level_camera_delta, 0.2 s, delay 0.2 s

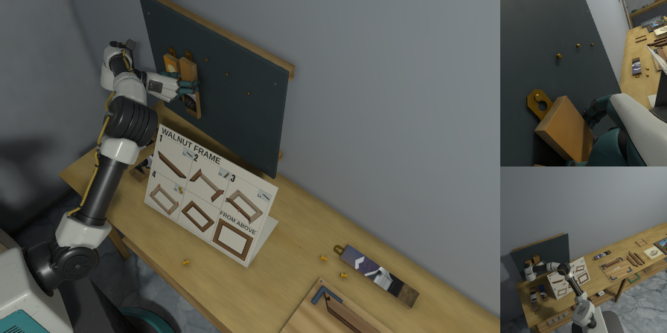R -183 806 918, 58 45 68, 77 -3 -64, 51, tips 16 14 124, 23 80 125, 7 79 125, -10 43 56, -22 42 51. Base. Camera 1122, 1 81 59, 100 -2 0

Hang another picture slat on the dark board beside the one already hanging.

R500502500500500500505t500496500i500503500m500503500r500500500l501499501 B500500500
